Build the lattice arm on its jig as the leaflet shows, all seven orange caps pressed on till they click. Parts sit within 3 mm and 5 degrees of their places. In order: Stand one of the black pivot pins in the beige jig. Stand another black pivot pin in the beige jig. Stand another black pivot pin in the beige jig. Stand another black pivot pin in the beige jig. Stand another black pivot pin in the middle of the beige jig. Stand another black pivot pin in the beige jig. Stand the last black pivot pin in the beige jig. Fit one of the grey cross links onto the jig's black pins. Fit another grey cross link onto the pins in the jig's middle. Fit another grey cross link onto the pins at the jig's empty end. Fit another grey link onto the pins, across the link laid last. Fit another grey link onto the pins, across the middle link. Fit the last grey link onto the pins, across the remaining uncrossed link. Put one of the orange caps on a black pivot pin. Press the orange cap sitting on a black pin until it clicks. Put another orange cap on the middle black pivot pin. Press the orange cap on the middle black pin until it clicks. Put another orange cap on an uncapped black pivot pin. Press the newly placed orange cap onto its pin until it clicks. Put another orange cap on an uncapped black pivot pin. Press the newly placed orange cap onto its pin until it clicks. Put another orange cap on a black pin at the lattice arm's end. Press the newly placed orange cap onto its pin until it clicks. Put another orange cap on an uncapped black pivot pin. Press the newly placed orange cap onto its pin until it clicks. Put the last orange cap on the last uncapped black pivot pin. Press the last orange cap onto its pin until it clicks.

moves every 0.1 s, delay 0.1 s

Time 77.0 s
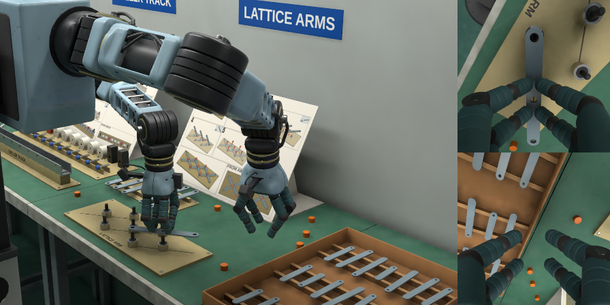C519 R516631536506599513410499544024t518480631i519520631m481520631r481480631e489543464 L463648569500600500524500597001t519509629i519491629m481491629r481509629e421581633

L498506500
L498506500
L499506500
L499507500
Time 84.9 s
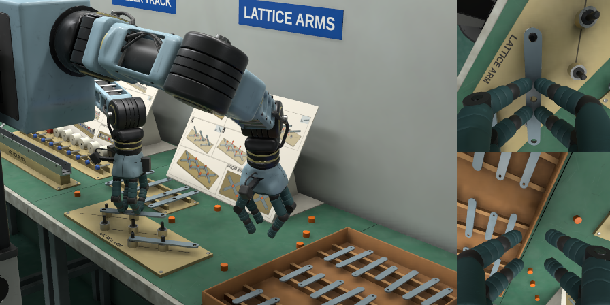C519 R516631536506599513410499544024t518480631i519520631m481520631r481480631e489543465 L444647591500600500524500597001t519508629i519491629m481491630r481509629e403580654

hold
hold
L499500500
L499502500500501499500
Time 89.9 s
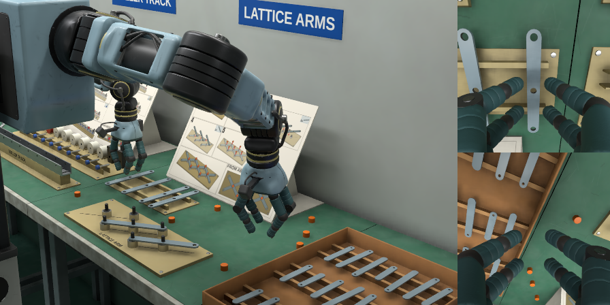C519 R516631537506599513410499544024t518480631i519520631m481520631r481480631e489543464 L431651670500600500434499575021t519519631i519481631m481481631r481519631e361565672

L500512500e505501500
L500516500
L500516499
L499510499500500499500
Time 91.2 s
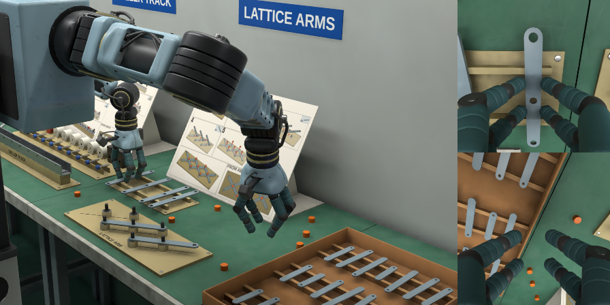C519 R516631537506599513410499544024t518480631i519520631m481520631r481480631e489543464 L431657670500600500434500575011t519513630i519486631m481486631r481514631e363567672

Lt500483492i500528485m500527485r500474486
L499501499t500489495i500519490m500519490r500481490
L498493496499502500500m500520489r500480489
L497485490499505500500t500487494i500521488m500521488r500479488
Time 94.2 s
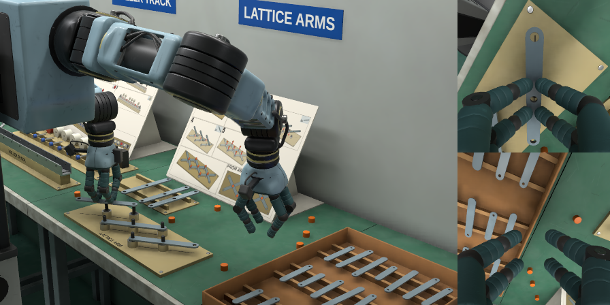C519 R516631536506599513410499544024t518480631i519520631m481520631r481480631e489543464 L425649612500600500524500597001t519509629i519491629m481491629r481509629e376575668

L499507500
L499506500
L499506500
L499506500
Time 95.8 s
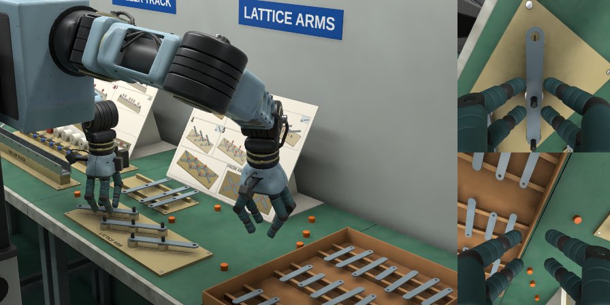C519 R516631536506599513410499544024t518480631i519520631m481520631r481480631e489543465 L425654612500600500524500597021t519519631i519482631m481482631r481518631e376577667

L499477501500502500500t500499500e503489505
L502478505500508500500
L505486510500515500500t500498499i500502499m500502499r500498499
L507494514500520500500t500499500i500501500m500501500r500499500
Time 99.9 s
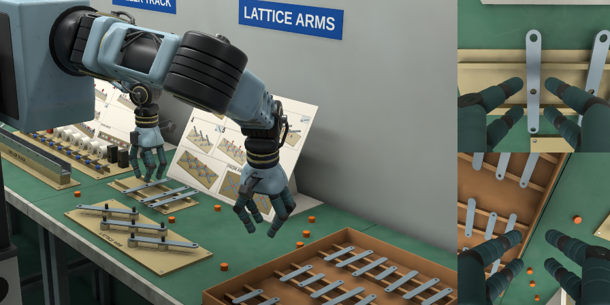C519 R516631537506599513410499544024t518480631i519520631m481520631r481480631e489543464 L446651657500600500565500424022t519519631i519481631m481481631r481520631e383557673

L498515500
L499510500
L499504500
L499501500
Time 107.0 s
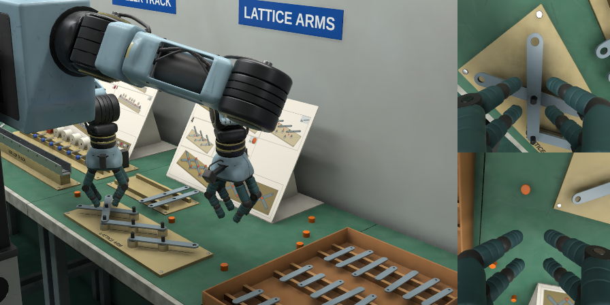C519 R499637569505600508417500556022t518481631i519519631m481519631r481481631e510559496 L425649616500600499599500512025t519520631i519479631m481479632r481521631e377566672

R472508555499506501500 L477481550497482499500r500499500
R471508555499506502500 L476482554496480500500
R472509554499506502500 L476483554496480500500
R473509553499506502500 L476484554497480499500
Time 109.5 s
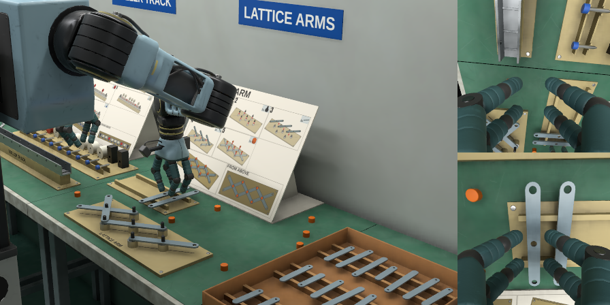C519 R464651633500600500434500575022t518481631i519519631m481519631r481481631e488577562 L400631668510599491569499572023t519520631i519480631m481480632r481520631e325546661

R500511499
R500515498
R500515498
R500510498
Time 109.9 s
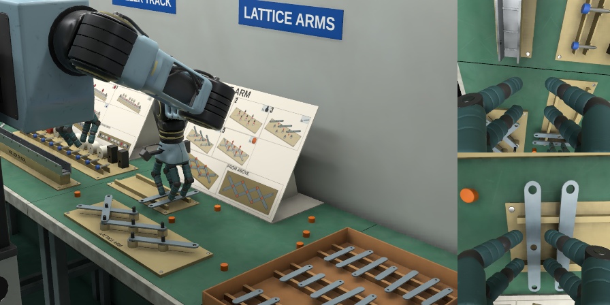C519 R464655633500600500434500575022t518481631i519519631m481519631r481481631e487579562 L400631668510599491569499572023t519520631i519480631m481480632r481520631e325546661

hold
hold
Rt500504500i500496500m500496500r500504500
hold
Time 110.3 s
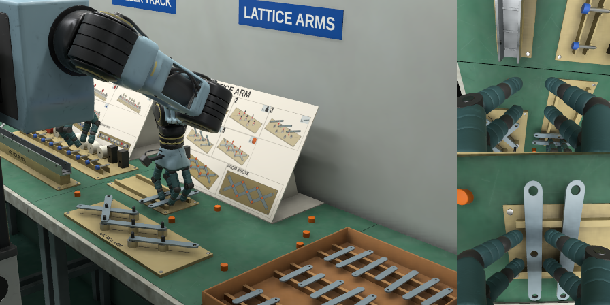C519 R464657632500600500434500575021t518481631i519519631m481519631r481481631e486580562 L400631668510599491569499572023t519520631i519480631m481480632r481520631e325546661

Rt500504500i500495500m500495500r500504500
Rt500504500i500495500m500495500r500504500
Rt500504500i500495500m500498500r500504500
Rt500504499i500494498m500494498r500507498
Rt500511495i500482492m500482492r500518492
Rt500518491i500472484m500471484r500528485
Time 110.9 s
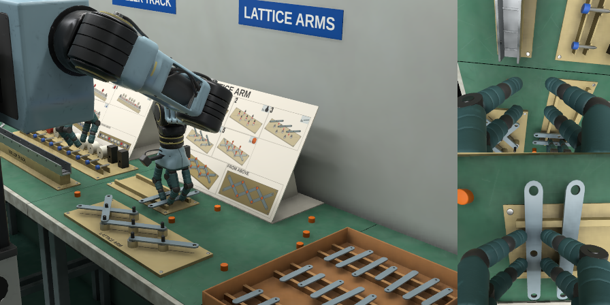C519 R464657632500600500434500575013t518486631i519515632m481515631r481485631e486580562 L400631668510599491569499572023t519520631i519480631m481480632r481520631e325546661

R499499498500499500500t500513494i500478489m500479490r500521490
R498493496500497500500i500485493
R496485491500495500500t500510496i500484492m500483492r500517492
R492482482500489500500i500482491m500482491r500518491
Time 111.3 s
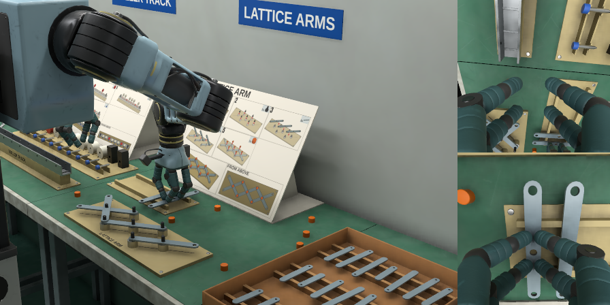C519 R464656632500600500433500574001t518491629i519508629m481508629r481491629e487579562 L400631668510599491569500572023t519520631i519480631m481480632r481520631e325546661

R487485472500483500500t500511495i500481490m500481490r500519490e519492485 L500499498
R483489466500479500500t500512494i500480489m500480489r500521489
R482492464500478500500t500513494i500479488m500479488r500522488
R482493464499477501500t500514493i500478487m500478487r500523487
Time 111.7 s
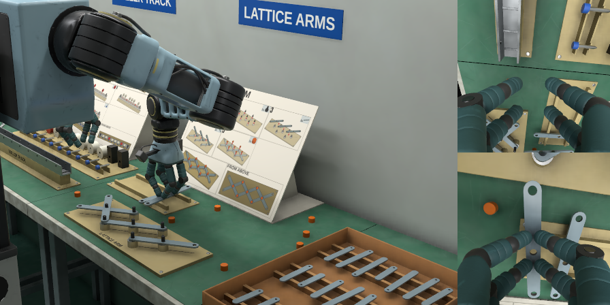C519 R461650624501600501421500561001t518491629i519508629m481508629r481491629e494577556 L400631668511599491569500572023t519520631i519480631m481480632r481520631e325547661

R483493464499477501500i500477486m500477486r500524485
R483493464499477501500t500515492i500476485m500476485r500525485
R482494464499477500500
R482494464499477500500
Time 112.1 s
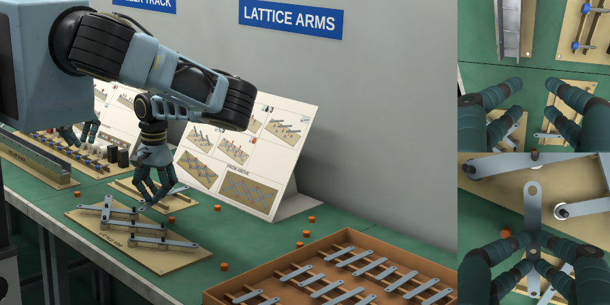C519 R455648611500600501407500537001t518491629i519508629m481508629r481491629e499576550 L400631668511599491569500572023t519520631i519480631m481480632r481520631e325547661

R482494464499477500500
R482494464499478500500
R483495465499478500500
R485499470500481501500
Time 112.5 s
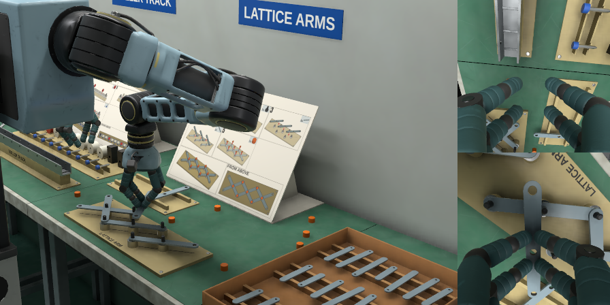C519 R448645597500600501400500506001t518491629i519508629m481508629r481491629e503574544 L400631668511599491569500572023t519520631i519480631m481480632r481520631e325547661

R489503476499485501500
R493503486
R497502493499496500500
R499500497500499500500
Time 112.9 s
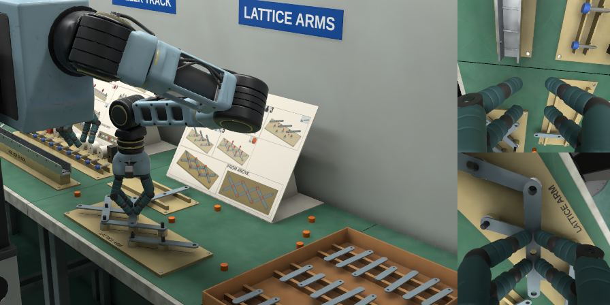C519 R445646590500600500401500490001t518491629i519508629m481508629r481491629e504574543 L400631668510599491569499572023t519520631i519480631m481480632r481520631e325547661

hold
hold
R500500499
R500502499
R500505499
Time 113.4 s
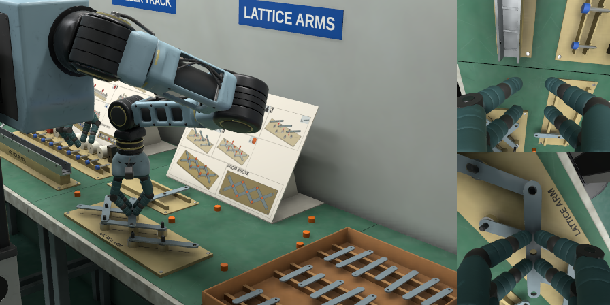C519 R445646589500600500401500489001t518491629i519508629m481508629r481491629e504574542 L400631668510599491569499572023t519520631i519480631m481480632r481520631e325547661

R500506499
R500507499
R500506499
R500506499
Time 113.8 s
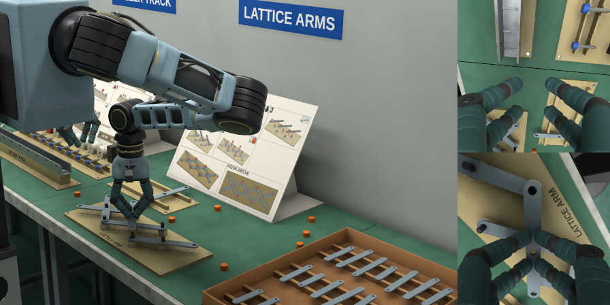C519 R445648590500600500401500489001t518491629i519508629m481508629r481491629e503575542 L400631668510599491569499572023t519520631i519480631m481480632r481520631e325547661

R500506499
R500507499
R500507499
R500506499
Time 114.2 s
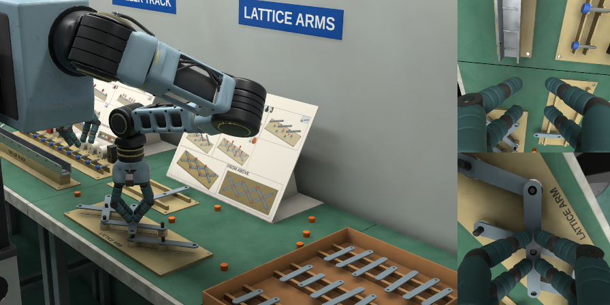C519 R445651590500600500401500489001t518491629i519508629m481508629r481491629e503576542 L400631668510599491569499572023t519520631i519480631m481480632r481520631e325547661

R499506498
hold
R500502499
hold
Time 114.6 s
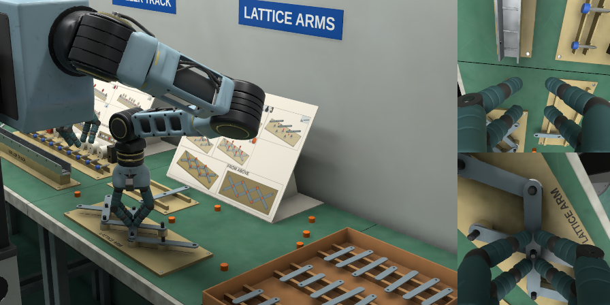C519 R445653589500600500401500489001t518491629i519508629m481508629r481491629e502577542 L400631668510599491569499572023t519520631i519480631m481480632r481520631e325547661

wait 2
Ri500477486m500477486r500524485
R500501498t500507497i500488493m500487493r500514493
Rt500495501i500503500m500503500r500498500
Rt500490502i500511502m500511502r500490502
R500499499t500488502i500513502m500513502r500488501
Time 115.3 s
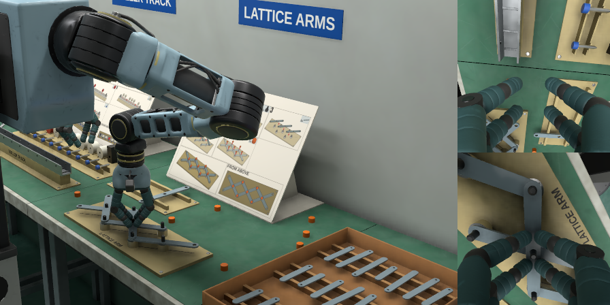C519 R445653590500600500401500489002t518490629i519508629m481509629r481491629e502577542 L400631668510599491569499572023t519520631i519480631m481480632r481520631e325547661

R500497499t500488502r500487502
R500488499t500496501i500505501m500505501r500492501
R501480501500501500500r500498500
R503479511500506500500t500502500r500501500e502490508
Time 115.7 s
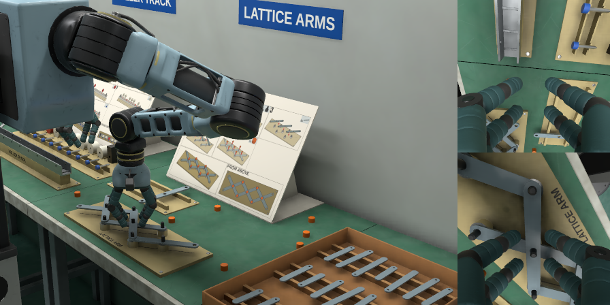C519 R445652590500600500401500489026t518478631i519520631m481520631r481479631e502576542 L401631668510599491569500572023t519520631i519480631m481480632r481520631e326547661

R507485522500513500500i500499500m500499500r500501500
R509493531500518500500t500505498i500494498m500493498r500506498
R510499535500520500500t500501500i500499500m500499500r500502500
R511501536500520500500r500501500
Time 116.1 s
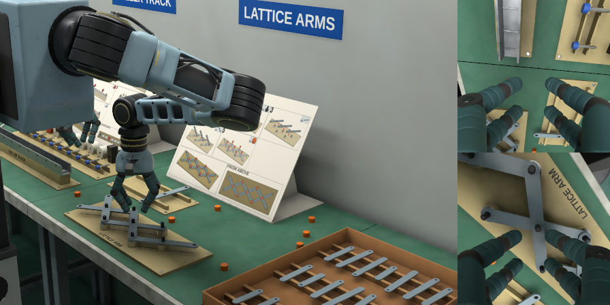C519 R447646596500600500400500502022t518480631i519519631m481519631r481480631e502574546 L400631668510599491569499572023t519520631i519480631m481480632r481520631e326547661

R511502536500520500500
R511502536501521500500
R511502535501521500500
R511502536501521499500
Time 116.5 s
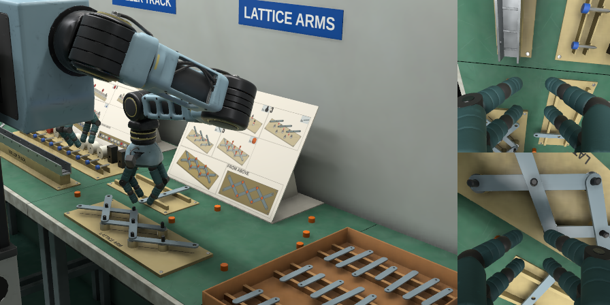C519 R451647612499600499405500531022t518481631i519519631m481519631r481481631e496576553 L400631668510599491569499572023t519520631i519480631m481480632r481520631e326547661

R512502536501521499500
R512502536501521499500
R512502536501520500500
R511503535501520500500
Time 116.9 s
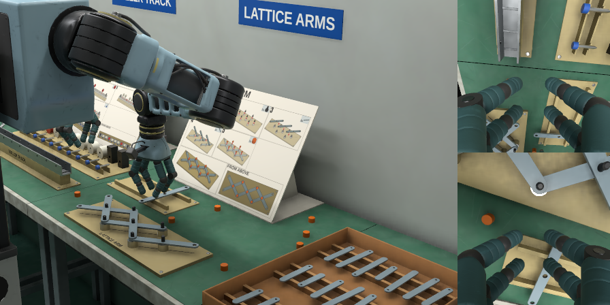C519 R454648626500600499416500555022t518481631i519519631m481519631r481481631e490577561 L400631668510599491569499572023t519520631i519480631m481480632r481520631e325547661

R510504534501520500500
R508506528501517499500
R507507521501513499500
R504505512
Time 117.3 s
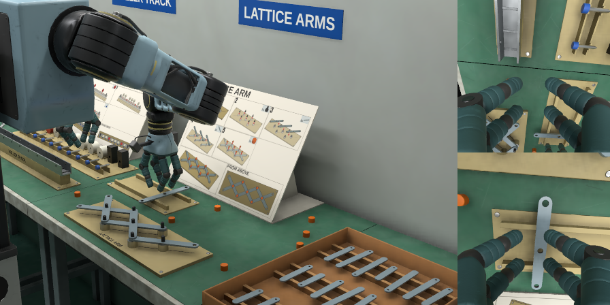C519 R457650638499600499431500572022t518481631i519519631m481519631r481481631e481577568 L400631668510599491569499572023t519520631i519480631m481480632r481520631e325547661

hold
hold
hold
hold
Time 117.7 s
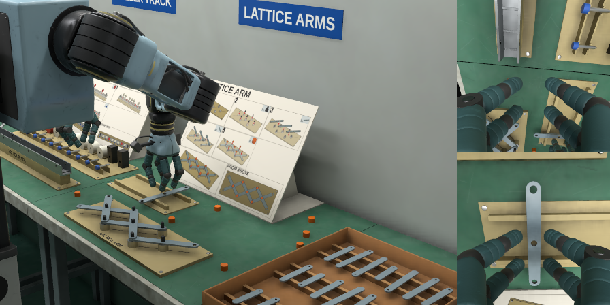C519 R458651640500600500434500575022t518481631i519519631m481519631r481481631e480577569 L400631668510599491569499572023t519520631i519480631m481480632r481520631e325547661

R500506499
R499512499
R499516498
R499515498
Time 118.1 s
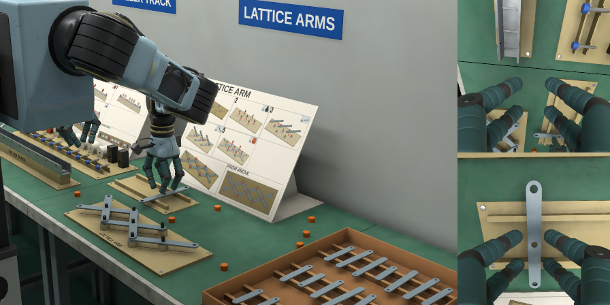C519 R458653640500600500434500575022t518481631i519519631m481519631r481481631e478578569 L400631668510599491569500572023t519520631i519480631m481480632r481520631e325547661

R500510498
hold
hold
Rt500505500i500495500m500495500r500504500
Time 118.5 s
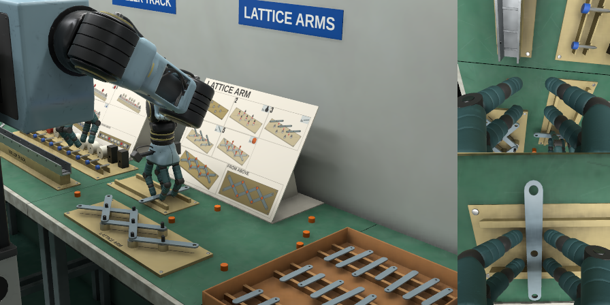C519 R458657640500600500434500575022t518481631i519519631m481519631r481481631e477579569 L400631668510599491569499572023t519520631i519480631m481480632r481520631e325547661

hold
Rt500506500m500495500r500504500
Ri500498500m500495500r500504500
Rt500505498i500493498m500493498r500506498
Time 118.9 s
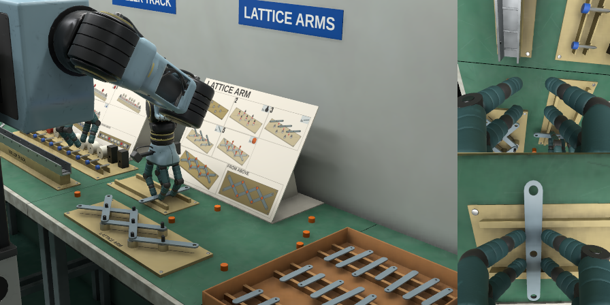C519 R458657640500600500434500575015t518484632i519516631m481515631r481484631e477579569 L400631668510599491569499572023t519520631i519480631m481480632r481520631e325547661

Rt500512494i500481491m500481491r500518492
Rt500519490i500471484m500471484r500528485
Rt500520490i500469482m500470482r500529483
R500501497t500513494i500480489m500480489r500520489
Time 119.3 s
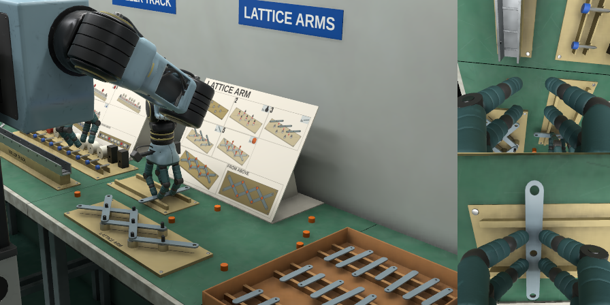C519 R458656640500600500434500575001t518491629i519508628m481507628r481491628e477579569 L400631668511599491569499572023t519520631i519480631m481480632r481520631e326546661

R500493493500498500500i500478488m500479488r500521489
R501485486500496500500t500514493i500477487m500478487r500522488e519494490
R502482470501489500500t500515492i500476486m500477486r500523486
R503485454500483500500
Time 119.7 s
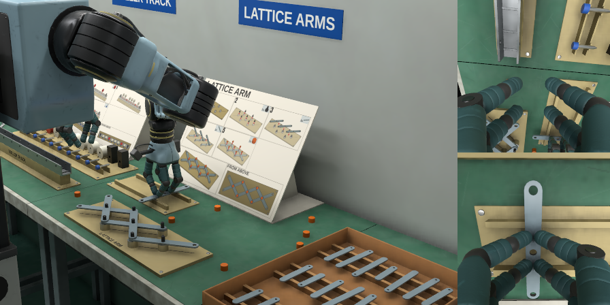C519 R458653637500600501431500573001t518491629i519508629m481507629r481491629e484578565 L401631668511599491569500572023t519520631i519480631m481480632r481520631e325547661

R503489443500479500500
R503492439499478500500
R502493439499477500500
R502493439499477500500
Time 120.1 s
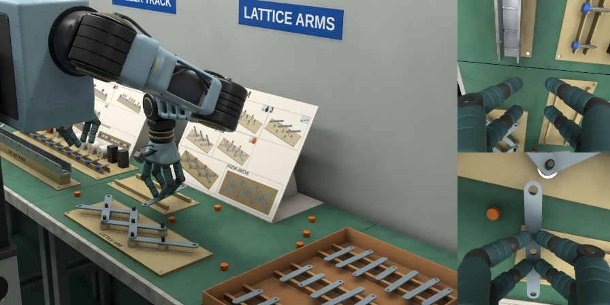C519 R460649618501600502415500553001t518491629i519508629m481508629r481491629e498577550 L401631668511599491569499572023t519520631i519480631m481480632r481520631e325547661

R502493439499477501500e525487458
R503494439498477501500
R503494439498477500500
R502493439499477500500
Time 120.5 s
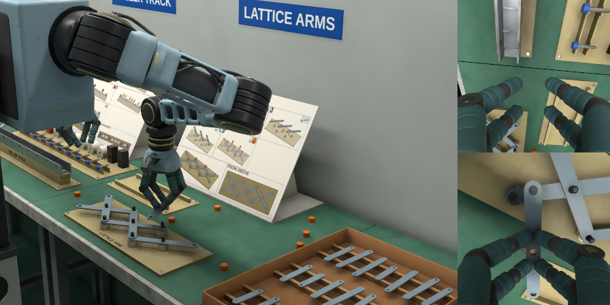C519 R462647599500600502405500530001t518491629i519508629m481508629r481491629e505574538 L400631668511599491569500572023t519520631i519480631m481480632r481520631e325546661

R502493439499478500500
R502495441499478500500
R502499450499481500500
R501502461499485500500
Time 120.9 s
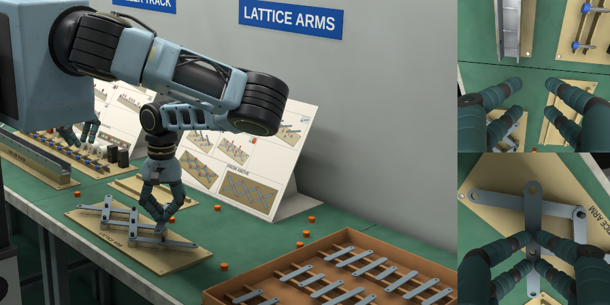C519 R463645578500600501400500503001t518491629i519508629m481508629r481491629e511568521 L400631668511599491569500572023t519520631i519480631m481480632r481520631e325547661

R501503476
hold
hold
hold
